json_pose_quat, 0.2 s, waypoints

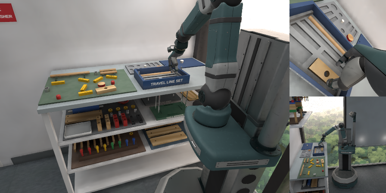R 117 -426 69, -11 18 -98, 23 -95 -21, 27, tips 15 18 124, 15 76 125, 6 43 70. Base. Camera 378 573 460, -7 -87 -49, -100 8 1
{"arm": {"position": [0.117, -0.426, 0.069], "rotation": [0.099, -0.987, -0.118, 0.044], "gripper": 0.027, "thumb": [0.015, 0.018, 0.124], "index": [0.015, 0.076, 0.125], "middle": [0.006, 0.043, 0.070]}, "base": [0.000, 0.000, 0.000]}

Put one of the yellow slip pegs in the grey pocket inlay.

{"arm": {"position": [0.122, -0.425, 0.084], "rotation": [0.092, -0.988, -0.119, 0.045], "gripper": 0.039, "thumb": [0.015, 0.006, 0.124], "index": [0.015, 0.088, 0.125], "middle": [0.006, 0.043, 0.074]}}
